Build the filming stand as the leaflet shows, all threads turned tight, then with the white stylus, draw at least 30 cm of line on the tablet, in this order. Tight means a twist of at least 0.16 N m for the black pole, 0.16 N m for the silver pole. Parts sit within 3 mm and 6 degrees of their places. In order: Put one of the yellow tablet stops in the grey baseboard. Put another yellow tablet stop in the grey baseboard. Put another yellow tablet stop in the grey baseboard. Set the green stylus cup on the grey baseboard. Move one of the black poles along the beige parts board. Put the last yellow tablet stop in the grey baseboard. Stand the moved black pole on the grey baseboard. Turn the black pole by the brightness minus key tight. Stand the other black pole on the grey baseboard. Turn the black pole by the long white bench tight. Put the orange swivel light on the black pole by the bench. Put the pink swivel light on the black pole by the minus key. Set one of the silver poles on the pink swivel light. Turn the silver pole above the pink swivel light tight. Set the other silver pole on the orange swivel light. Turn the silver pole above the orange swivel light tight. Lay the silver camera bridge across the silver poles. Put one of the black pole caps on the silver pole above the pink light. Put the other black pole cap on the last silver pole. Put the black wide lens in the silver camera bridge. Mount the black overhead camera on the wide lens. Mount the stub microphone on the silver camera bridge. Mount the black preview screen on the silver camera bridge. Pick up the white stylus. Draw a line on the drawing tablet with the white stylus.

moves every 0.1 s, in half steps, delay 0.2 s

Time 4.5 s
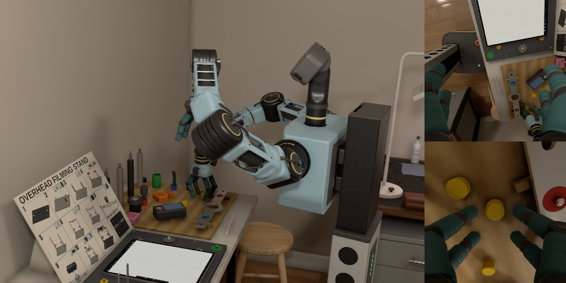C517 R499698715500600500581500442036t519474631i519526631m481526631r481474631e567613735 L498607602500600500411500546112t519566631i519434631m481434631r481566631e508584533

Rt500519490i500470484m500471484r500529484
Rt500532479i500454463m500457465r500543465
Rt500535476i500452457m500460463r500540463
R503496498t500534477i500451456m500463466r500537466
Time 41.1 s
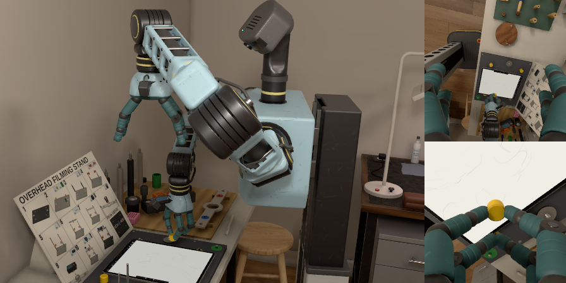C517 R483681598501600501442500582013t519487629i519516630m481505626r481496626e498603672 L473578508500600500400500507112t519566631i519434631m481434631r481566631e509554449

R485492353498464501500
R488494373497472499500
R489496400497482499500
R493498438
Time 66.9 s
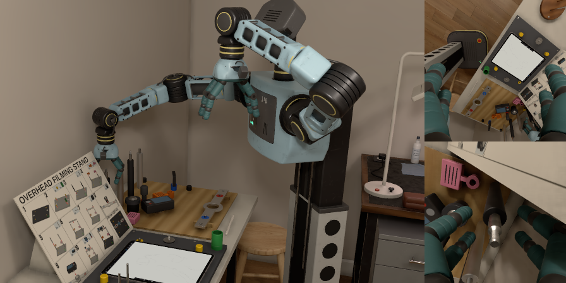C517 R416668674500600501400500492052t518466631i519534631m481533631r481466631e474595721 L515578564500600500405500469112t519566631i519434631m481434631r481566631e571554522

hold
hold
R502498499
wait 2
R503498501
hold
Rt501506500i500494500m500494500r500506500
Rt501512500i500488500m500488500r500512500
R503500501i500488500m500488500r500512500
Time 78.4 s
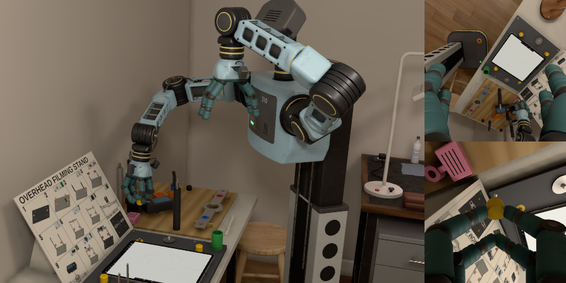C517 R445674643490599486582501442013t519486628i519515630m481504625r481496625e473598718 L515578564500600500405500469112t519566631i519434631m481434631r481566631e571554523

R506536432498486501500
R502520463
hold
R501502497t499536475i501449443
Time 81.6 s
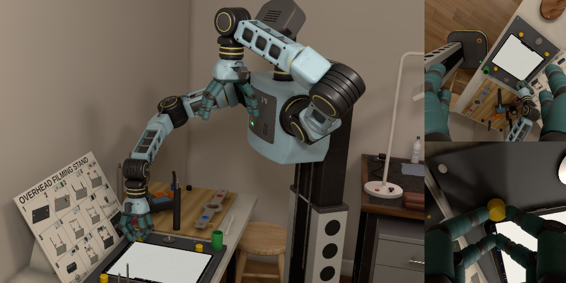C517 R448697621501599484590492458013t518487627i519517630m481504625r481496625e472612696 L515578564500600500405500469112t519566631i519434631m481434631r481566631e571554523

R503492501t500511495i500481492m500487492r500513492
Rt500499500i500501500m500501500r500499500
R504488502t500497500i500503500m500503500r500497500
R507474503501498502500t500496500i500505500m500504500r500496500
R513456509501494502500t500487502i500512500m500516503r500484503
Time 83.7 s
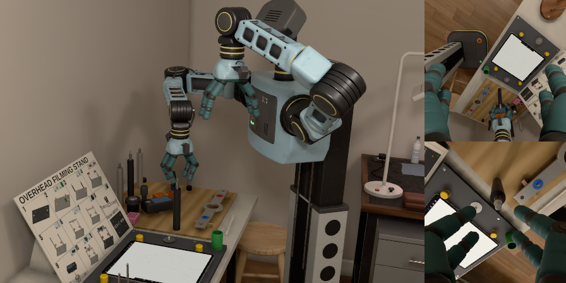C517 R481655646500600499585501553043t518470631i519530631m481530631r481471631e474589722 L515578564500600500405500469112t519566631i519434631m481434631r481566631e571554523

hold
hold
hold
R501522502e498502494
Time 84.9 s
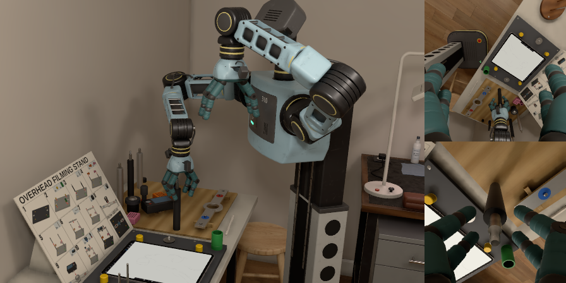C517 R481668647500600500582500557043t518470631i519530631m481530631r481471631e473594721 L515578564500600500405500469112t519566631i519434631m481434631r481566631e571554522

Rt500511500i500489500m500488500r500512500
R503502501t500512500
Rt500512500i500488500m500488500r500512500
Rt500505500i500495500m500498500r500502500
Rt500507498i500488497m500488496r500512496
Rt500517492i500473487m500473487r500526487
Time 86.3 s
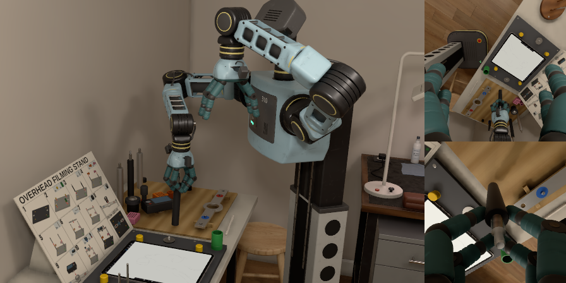C517 R481663646500600500580500559017t518485629i519518631m481505626r481495626e473592720 L515578564500600500405500469112t519566631i519434631m481434631r481566631e571554522

R492478398500436500500
R494488421498452501500
R497494454498474501500
hold
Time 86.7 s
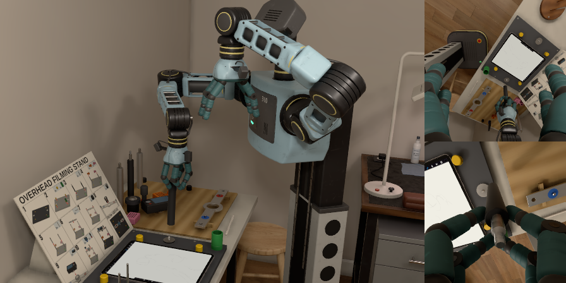C517 R479656632500600500557500582017t518485629i519518631m481505626r481495626e469589705 L515578564500600500405500469112t519566631i519434631m481434631r481566631e571554522

hold
hold
hold
R502518499504500500500
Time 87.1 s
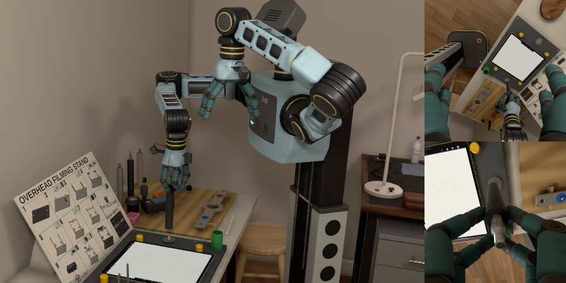C517 R479655624500600500543500590017t518485629i519518631m481505626r481495626e468589699 L515578564500600500405500469112t519566631i519434631m481434631r481566631e571554522

R501534497508500497500
R501540497508500497500
R501534502t501526486i500458471
R501526502
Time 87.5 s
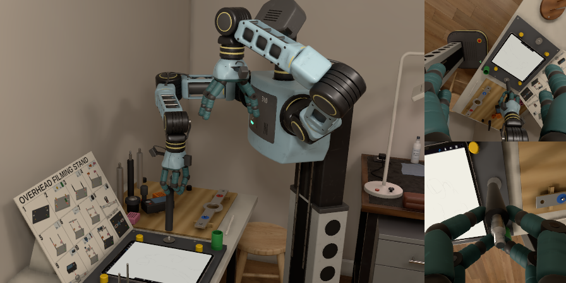C517 R479658624501600502543498590017t518485629i519518631m481505626r481495626e468590697 L515578564500600500405500469112t519566631i519434631m481434631r481566631e571554522

R502522503
R502520503e501504490
R501520502500502500500
R498520501500518500500
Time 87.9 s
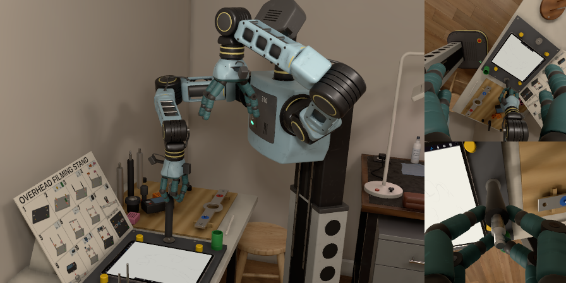C517 R478663623501600504543496590017t519485629i519518631m481505626r481495626e468593696 L515578564500600500405500469112t519566631i519434631m481434631r481566631e571554522

R496520498500542500500t499527486i500459473
R490520495499578498500
R486518492498610497500
R482518495498630497500
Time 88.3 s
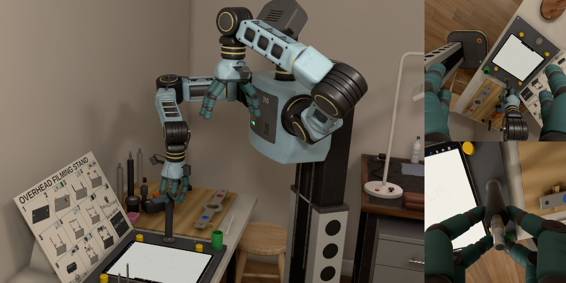C517 R478663623500600504551496586017t519485629i519518630m481505626r481495626e468592695 L516578564500600500405500469112t519566631i519434631m481434631r481566631e571554523

R482518497498638497500
R480504498497640499500
R481504503497640499500e501508513
R481504507497640499500
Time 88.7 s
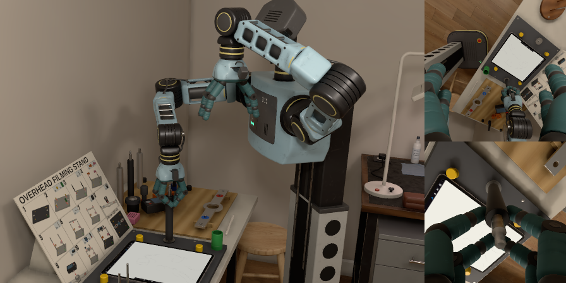C517 R475665621504600503595496532017t518485629i519518631m481505626r481495626e468595695 L515578564500600500405500469112t519566631i519434631m481434631r481566631e571554523

R481504512497640499500
R485504517498640501500
R487504518500632500500
R492504514500592500500
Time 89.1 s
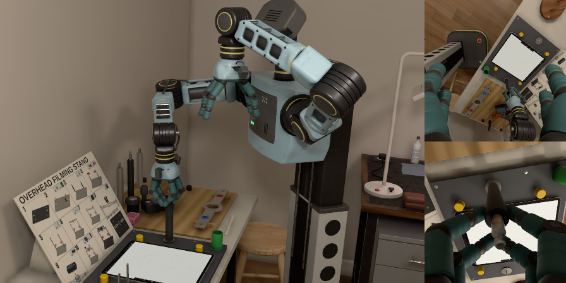C517 R472665622504600499592496460017t518485629i519518631m481505626r481495626e469596698 L515578564500600500405500469112t519566631i519434631m481434631r481566631e571554522

R498504508500548500500
R499504503498516501500
hold
hold
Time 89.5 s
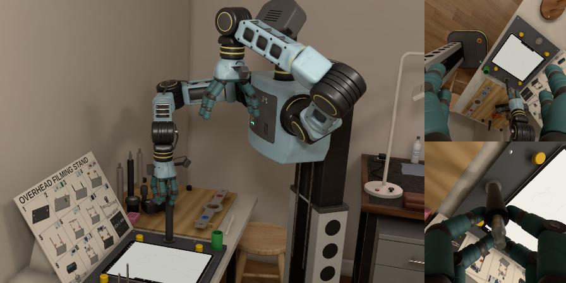C517 R470665624503600497543496410017t518485629i519518631m481505626r481495626e469598702 L515578564500600500405500469112t519566631i519434631m481434631r481566631e571554522

R502504499504494502500t500521491i500466482m500478486r500522486
R503504498508484505500t500507498i500488496m500492496r500508496
R504504495506468506500t500499500i500501500m500501500r500499500
R506506494503450505500t500497500i500503500m500503500r500497500
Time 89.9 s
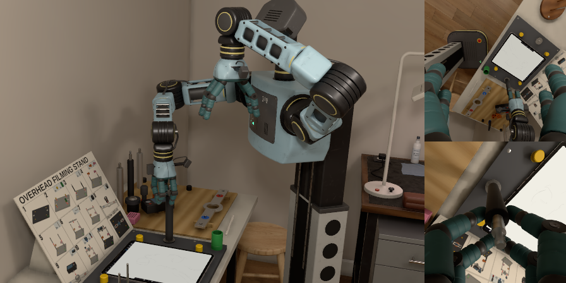C517 R470665624502600497543496410017t518485629i519518631m481505626r481495626e469598702 L515578564500600500405500469112t519566631i519434631m481434631r481566631e571554522

R509504492502420503500t500496500i500505500m500505500r500495500
R514500489501390502500t500491500i500509500m500514502r500486502e497484481
R520498490500372500500t500490501i500508500m500516503r500485503
R523498492500364500500t500495501i500503500m500514503r500486503
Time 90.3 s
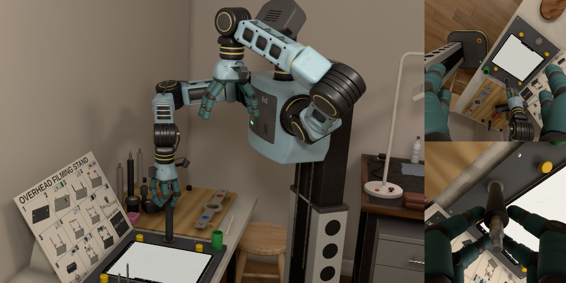C517 R470666623500600500566500425024t518481630i519521631m481508627r481492627e469597698 L515578564500600500405500469112t519566631i519434631m481434631r481566631e571554523

R524498497500362500500m500509502r500491502
R523498502500362500500
R521500508500362500500m500503501r500497501
R522500512500362500500
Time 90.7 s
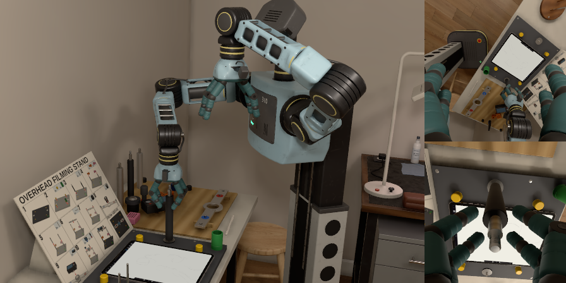C517 R474666621500600500600500494038t518473631i519527631m481523630r481477630e468595696 L515578564500600500405500469112t519566631i519434631m481434631r481566631e571554523

R520500516500364500500
R516498518500364500500e499484513
R511498521500362500500e500486514
R508500523500362500500e500484514
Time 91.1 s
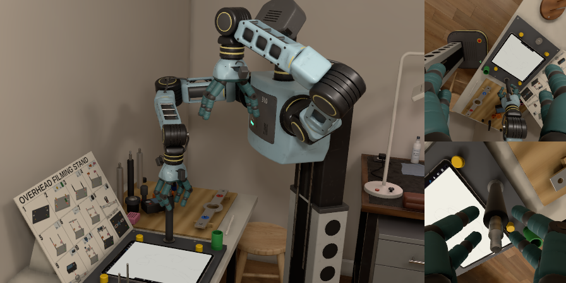C517 R477666622500600500571500570037t518474631i519527631m481526631r481474631e468594696 L515578564500600500405500469112t519566631i519434631m481434631r481566631e571554523

R503500524500362500500
R499500524500362500500
R495498522502362499500
R490498521502364499500
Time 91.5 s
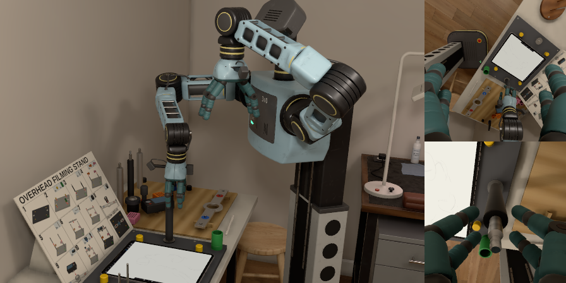C517 R479666626499600500496500600037t518474631i519527631m481526631r481474631e468591699 L515578564500600500405500469112t519566631i519434631m481434631r481566631e571554522

R486500519500364500500
R484500515500362500500
R480500510500362500500
R483498506500370500500e499488503
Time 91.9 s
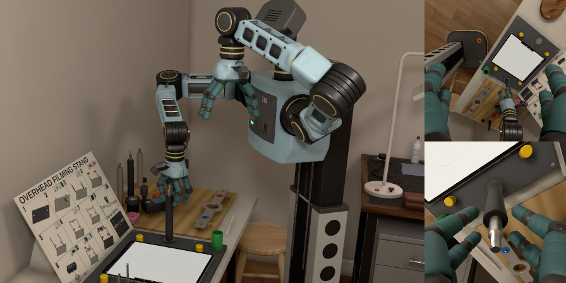C517 R477666629500600500424500565037t518474631i519527631m481526631r481474631e468589702 L515578564500600500405500469112t519566631i519434631m481434631r481566631e571554522

R488498503500408500500
hold
R498500501
hold
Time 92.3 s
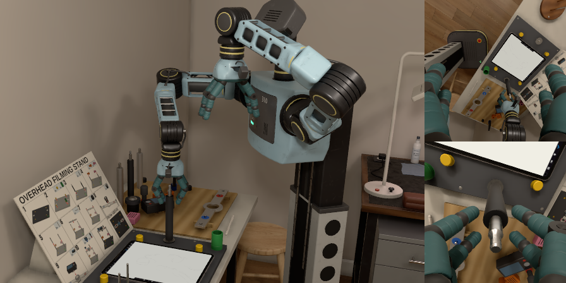C517 R474666631500600500400500500037t518474631i519527631m481526631r481474631e468588703 L515578564500600500405500469112t519566631i519434631m481434631r481566631e571554522

R501500502500500500500
hold
Rt501505500i500494500m500494500r500505500
Rt501511500i500488500m500488500r500511500
R503496501t500511500m500488500r500511500
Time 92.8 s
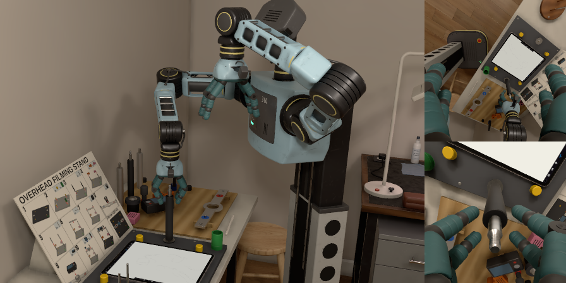C517 R474666631500600500401500488036t518474631i519527631m481526631r481474631e468588703 L515578564500600500405500469112t519566631i519434631m481434631r481566631e571554523

R504496502500504500500t500502500i500496499m500495499r500504499
R504496502500510500500t500510496i500482493m500483493r500517493
R506498501500526500500t500521489i500467481m500471482r500530483
R508498502500546500500t500527485i500459473m500464475r500536476
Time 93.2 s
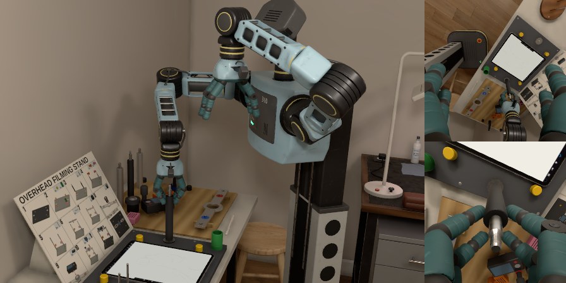C517 R474666631500600500401500489022t519481631i519520631m481515631r481484630e468587703 L515578564500600500405500469112t519566631i519434631m481434631r481566631e571554522

R514498500500580500500i500461474m500474481r500526482
R519498497500610500500t500528485i500459473m500473481r500527481
R520498494498628501500
R520498490498636501500e499506491
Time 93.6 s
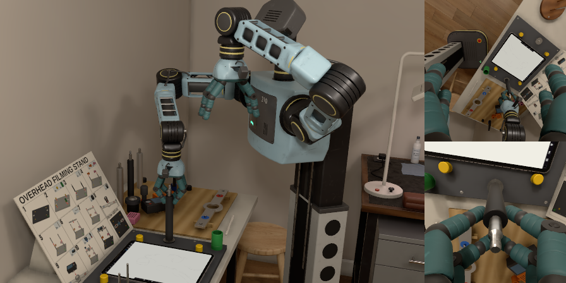C517 R475666630500600500403500522017t519484630i519517630m481504626r481495626e468588703 L515578564500600500405500469112t519566631i519434631m481434631r481566631e571554523

R517498486498638501500e499504487
R514498484500640500500
R510498482500638500500
R504498481500638500500
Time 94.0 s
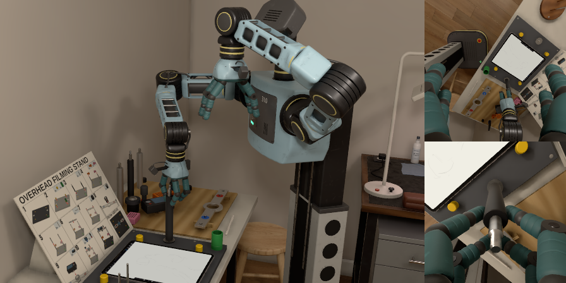C517 R478666628500600500449500586017t518484630i519517630m481504626r481495626e468589701 L515578564500600500405500469112t519566631i519434631m481434631r481566631e571554522

R500498481498638501500
R497498481498640501500
R492498484498640501500e500508486
R489498486500640500500e500506486
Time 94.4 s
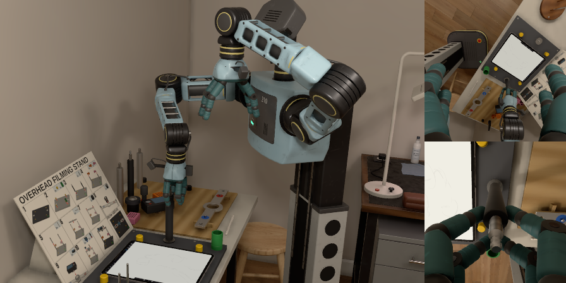C517 R479666624500600500530500595017t518484630i519517630m481504626r481495626e468592698 L515578564500600500405500469112t519566631i519434631m481434631r481566631e571554523

R485498488500638500500
R483498492500638500500
R482498497498638501500
R482498502499638503500
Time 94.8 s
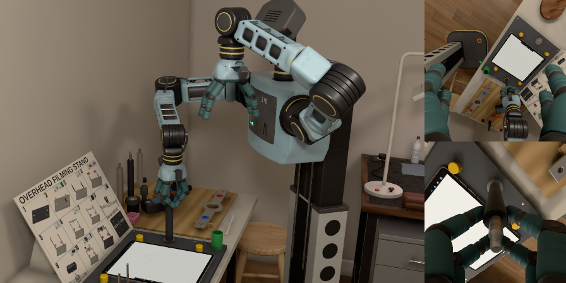C517 R476666622501600500591499541017t518484630i519517630m481504626r481495626e468593696 L515578564500600500405500469112t519566631i519434631m481434631r481566631e571554523

R481498507501638502500
R482498509500640500500
R485498514500640500500e501504516
R487498518500632500500
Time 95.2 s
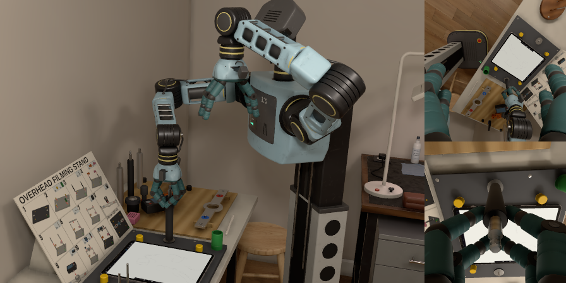C517 R472666622500600500592500460017t518484630i519517630m481504626r481495626e468596696 L515578564500600500405500469112t519566631i519434631m481434631r481566631e571554523

R494498513500592500500
hold
R501498502501516502500
hold
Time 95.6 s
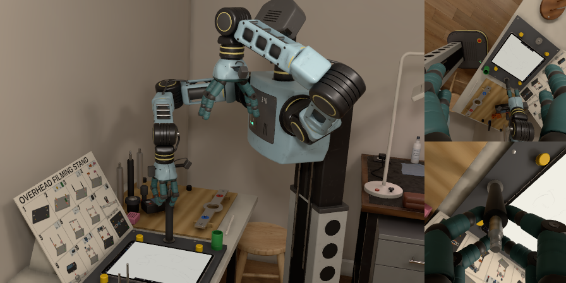C517 R470666624500600500545500411017t518484630i519517630m481504626r481495626e469597699 L515578564500600500405500469112t519566631i519434631m481434631r481566631e571554523

hold
R503498501500498500500
hold
hold
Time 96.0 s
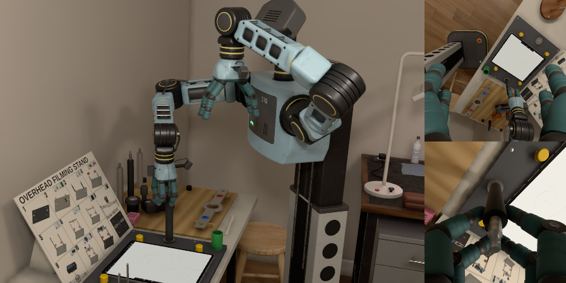C517 R470666624500600500541500409017t518484630i519517630m481504626r481495626e469597699 L515578564500600500405500469112t519566631i519434631m481434631r481566631e571554523

R503498501500494500500t500521490i499467481m500479486r500521486
R503498498500484500500t500507497i500488495m500492496r500508496
R505498497500470500500t500499500i500501500m500501500r500499500
R507498496500452500500t500497500i500503500m500503500r500497500
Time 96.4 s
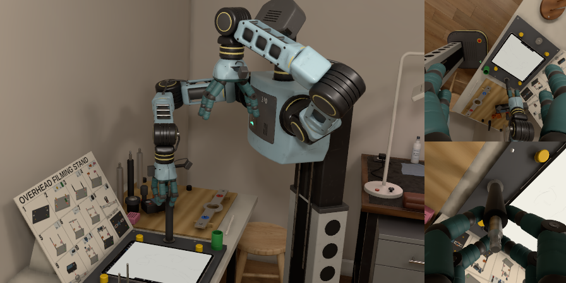C517 R470666624500600500544500410018t518483630i519517630m481504626r481494626e469597699 L515578564500600500405500469112t519566631i519434631m481434631r481566631e571554523

R512498492500420500500t500496500i500505500m500505500r500495500
R515498490500390500500t500491500i500509500m500514502r500487502
R518498491500372500500t500490501m500516504r500485504
R520498494500364500500t500496501i500504501m500514504r500487504
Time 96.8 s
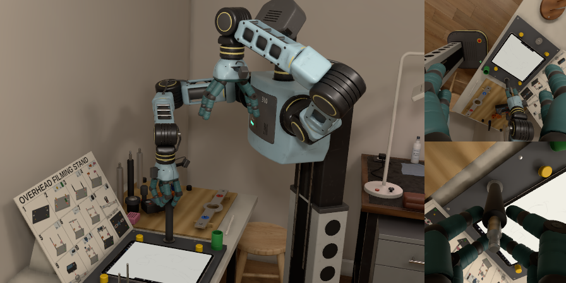C517 R471666623500600500572500431026t518479630i519521630m481508627r481490627e469596698 L515578564500600500405500469112t519566631i519434631m481434631r481566631e571554523

R522500498500362500500m500510503r500491503e498486494
R523500502500362500500e498484494
R521498508500364500500
R522498512500364500500r500498500
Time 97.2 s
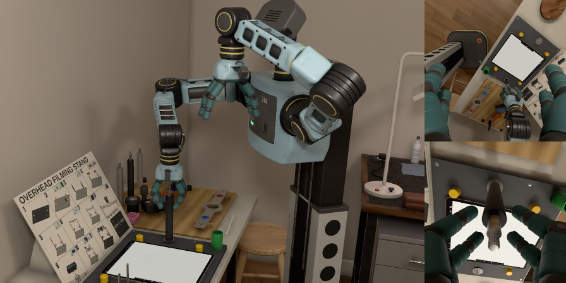C517 R475666621500600500600500505037t518473631i519527631m481524631r481476631e468595696 L515578564500600500405500469112t519566631i519434631m481434631r481566631e571554523

R520498516500362500500m500501500
R515500519500362500500
R511500521500362500500
R508500523500362500500
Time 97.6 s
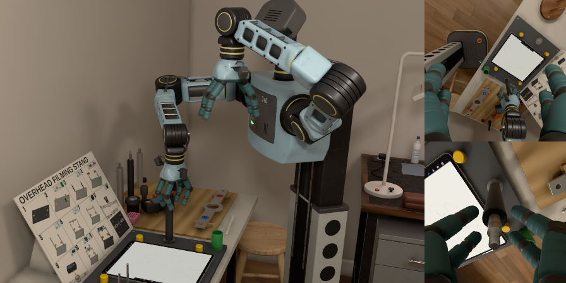C517 R478666623500600500564500577037t518473631i519526631m481526631r481474631e468593696 L515578564500600500405500469112t519566631i519434631m481434631r481566631e571554522

R503498524500362500500
R499498524500362500500e500486519
R492498521500364500500e500484519
R490500521500364500500e501486516
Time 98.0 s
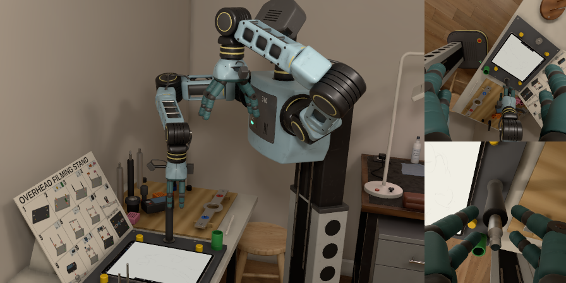C517 R479666627500600500485500599037t518473631i519526631m481526631r481474631e468591699 L515578564500600500405500469112t519566631i519434631m481434631r481566631e571554522

R486500519500362500500e501488516
R484500515502362499500e500490512
R480498510502362499500e500492504
R480498506500370500500e499492503
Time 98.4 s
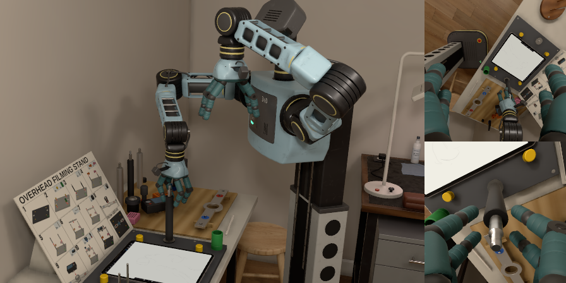C517 R477666630500600500417500556037t518473631i519526631m481526631r481474631e468589702 L515578564500600500405500469112t519566631i519434631m481434631r481566631e571554522

R488498503500408500500
hold
hold
R501500502
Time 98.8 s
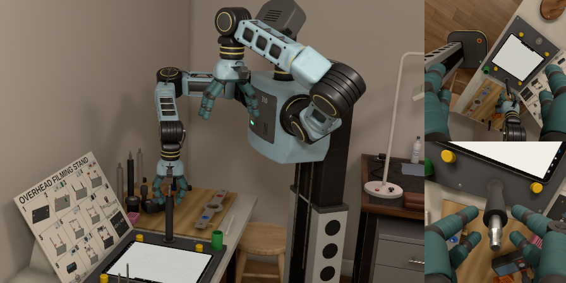C517 R474666631500600500400500491037t518473631i519526631m481526631r481474631e468587703 L515578564500600500405500469112t519566631i519434631m481434631r481566631e571554522

hold
Rt500506500i500493500m500494500r500506500
Rt500512500i500487500m500487500r500512500
R500500500t500512500r500512500
R500500500499504498500t500504499i500493498m500493498r500506499
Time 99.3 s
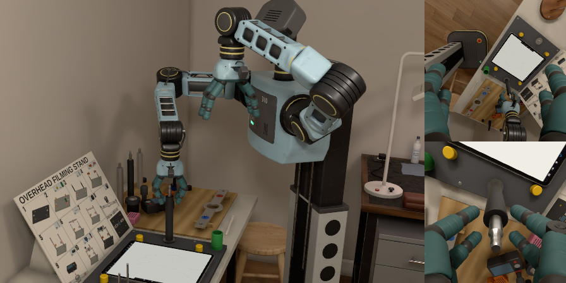C517 R474666631500600500401500488031t518476631i519524632m481524631r481476631e468587703 L515578564500600500405500469112t519566631i519434631m481434631r481566631e571554522

R503500501499510498500t500511495i500480491m500483492r500517493
R506500501500526500500t500522488i500465479m500470481r500530482
R510498501500546500500t500528484i500459472m500466475r500535475
R514498500500578500500m500475482r500526481
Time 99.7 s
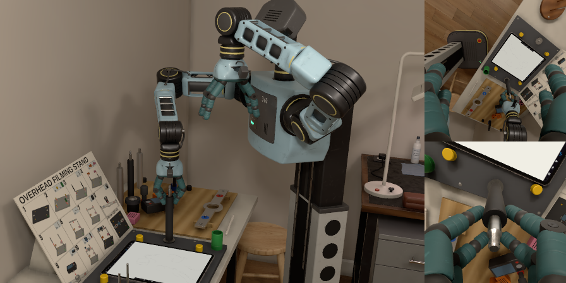C517 R474666631501600500400501492019t518482631i519517631m481509628r481490628e468587703 L515578564500600500405500469112t519566631i519434631m481434631r481566631e571554522

R519498497500608500500t500528485i500458471m500473481r500527480
R521498492500628500500
R520498490500636500500
R516498485500640500500e499508487
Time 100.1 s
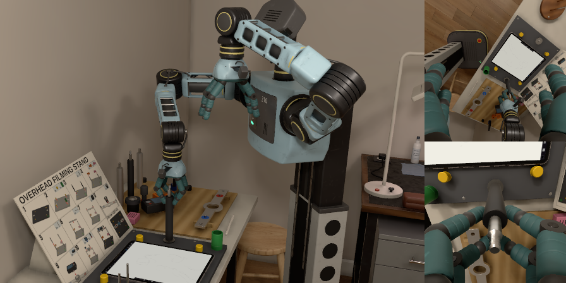C517 R476666630500600500405500531017t518483630i519517631m481504625r481495626e468589703 L515578564500600500405500469112t519566631i519434631m481434631r481566631e571554522

R513498482500640500500e499504479
R509498480500640500500
R506498480498638501500
R499498479498638501500
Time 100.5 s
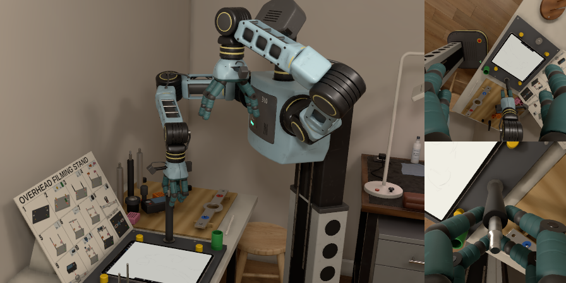C517 R479666627500600500469500595017t518483630i519517631m481504626r481495626e468590700 L515578564500600500405500469112t519566631i519434631m481434631r481566631e571554523

R497498481500638500500
R491498482500638500500
R488498484500638500500
R485498488498638501500
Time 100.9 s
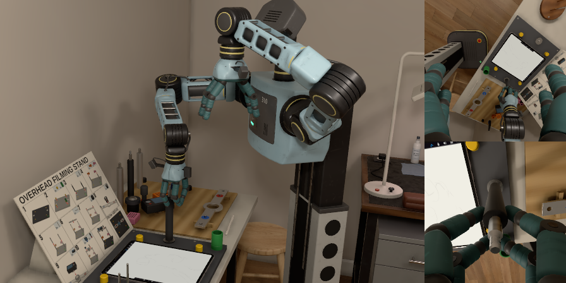C517 R479666624500600500540500592017t518483630i519517631m481504626r481495626e468592697 L515578564500600500405500469112t519566631i519434631m481434631r481566631e571554523

R483498492498640501500e501508494
R481498496500640500500e501504497
R479498501500638500500
R480498506500638500500
